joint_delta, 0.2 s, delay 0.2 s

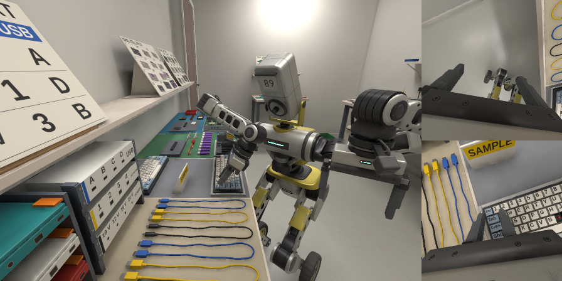R joints 126 6 -106 98 -77 100 137, 414 -45 858, 32 -43 -84, -80 -60 0, 31. L joints 150 55 -126 90 -59 106 -140, 400 340 954, 0 0 -100, 19 -98 0, 110. Torso joints 165. Base. Camera 865 384 1239, -64 -68 -35, -72 69 -4

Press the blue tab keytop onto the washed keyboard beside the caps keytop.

R499500500501499499501469 B500500500
